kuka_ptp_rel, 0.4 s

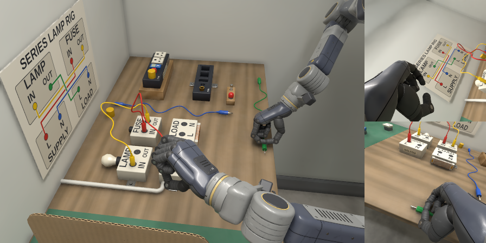R joints 85 56 -147 119 -10 -40 96, 323 -106 6, 0 40 -91, 100 0 0, 0, tips 19 39 103, 20 50 104, 7 44 71, -10 40 63, -21 39 57. L joints 63 20 -50 97 85 -46 -86, 578 213 219, 80 -21 -56, -34 61 -72, 9, tips 17 -30 106, 18 -64 108, 6 -43 74, -10 -40 66, -21 -39 59. Torso joints 587. Base. Camera 467 650 698, 11 -77 -63, -99 -13 -1

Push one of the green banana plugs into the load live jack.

R: PTP_REL {A1 -0.08, A2 0.21, A3 0.14, A4 0.36, A5 0.26, A6 -0.22, A7 -0.07}
R: SET_thumb({thumb_x -1.7, thumb_y -11.4, thumb_z 6.9})
R: SET_index({index_x -2.2, index_y 9.6, index_z 7.0})
R: SET_middle({middle_x 0.0, middle_y 0.1, middle_z 3.6})
R: SET_ring({ring_x 0.1, ring_y 0.8, ring_z 4.3})
R: SET_little({little_x -0.5, little_y 0.1, little_z 3.0})
L: PTP_REL {A1 -0.04, A2 0.05, A3 0.00, A4 -0.06, A5 0.02, A6 0.03, A7 0.01}
L: GRIP(9.2)
